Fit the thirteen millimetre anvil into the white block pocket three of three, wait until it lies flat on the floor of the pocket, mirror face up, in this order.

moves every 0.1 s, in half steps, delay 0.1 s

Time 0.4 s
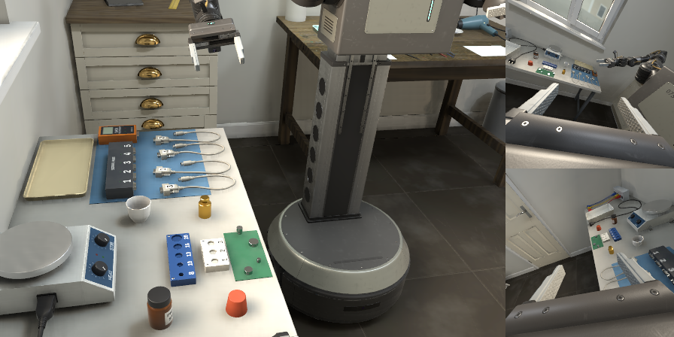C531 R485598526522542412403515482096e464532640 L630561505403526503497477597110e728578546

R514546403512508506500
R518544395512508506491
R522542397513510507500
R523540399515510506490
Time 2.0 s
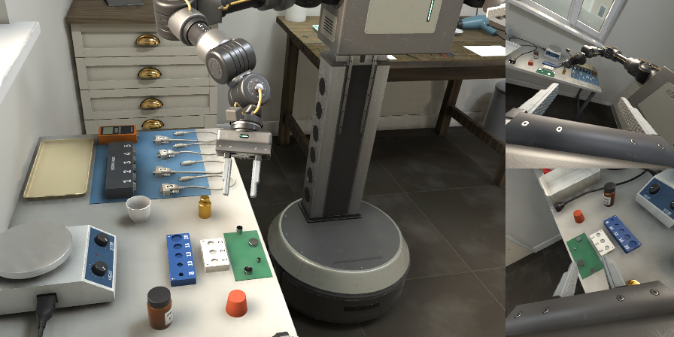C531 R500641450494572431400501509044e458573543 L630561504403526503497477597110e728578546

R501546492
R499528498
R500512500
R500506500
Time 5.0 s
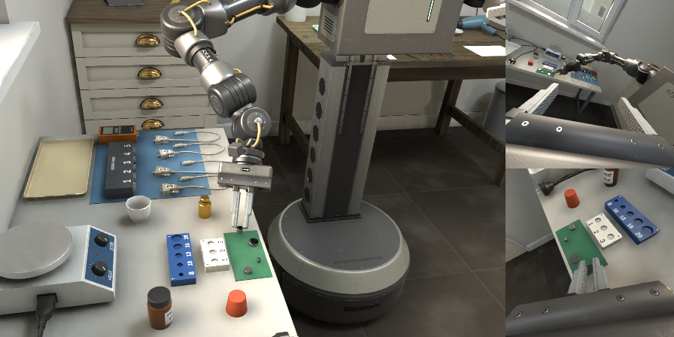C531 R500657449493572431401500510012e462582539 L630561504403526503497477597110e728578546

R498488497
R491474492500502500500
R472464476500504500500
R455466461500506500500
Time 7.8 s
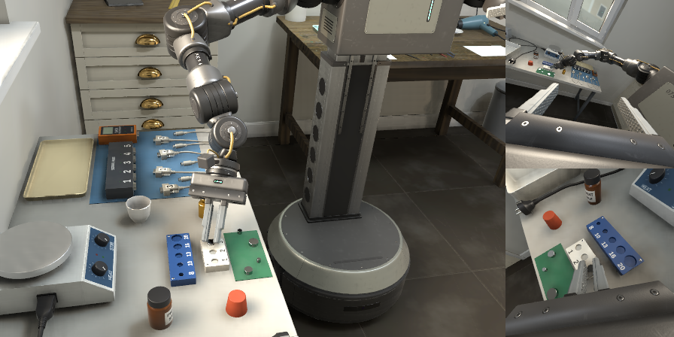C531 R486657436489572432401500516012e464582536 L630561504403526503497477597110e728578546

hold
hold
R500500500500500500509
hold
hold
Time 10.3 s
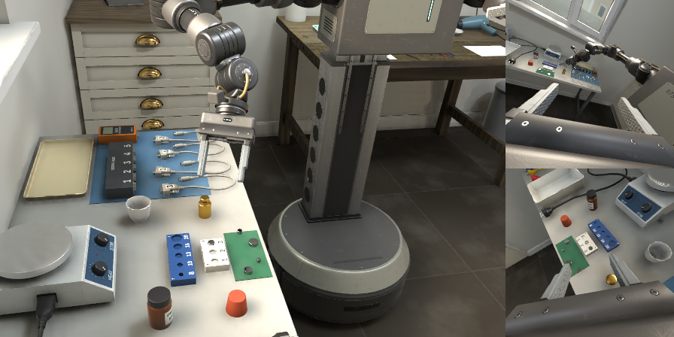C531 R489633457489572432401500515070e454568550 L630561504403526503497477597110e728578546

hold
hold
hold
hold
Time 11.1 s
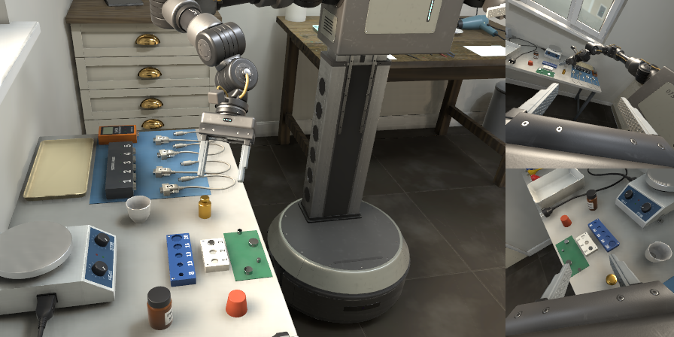C531 R489633457489572432401500515070e454568550 L630561504403526503497477597110e728578546

hold
hold
hold
hold
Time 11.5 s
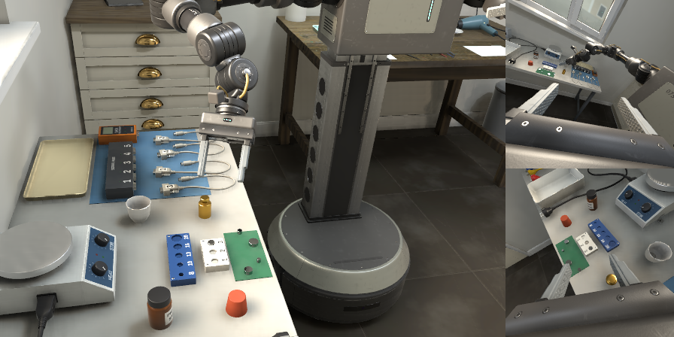C531 R489633457489572432401500515070e454568550 L630561504403526503497477597110e728578546

done
